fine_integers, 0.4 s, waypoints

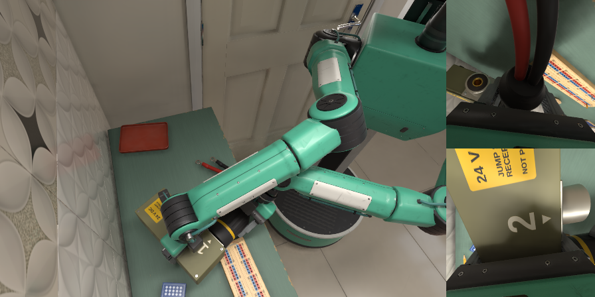R 736 -391 899, -1 0 -100, -95 32 1, 100. L 634 -310 909, 53 -34 -78, 31 93 -20, 70. Camera 892 -258 1624, -54 -21 -82, -42 90 5
73644,-39137,89914,18224,-25473,-168,9994,63363,-30957,90925,3092,24841,-3871,6973

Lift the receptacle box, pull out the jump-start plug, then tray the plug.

74296,-39792,91647,16852,-24181,2002,8998,61538,-30703,91538,3729,24867,-1609,5983
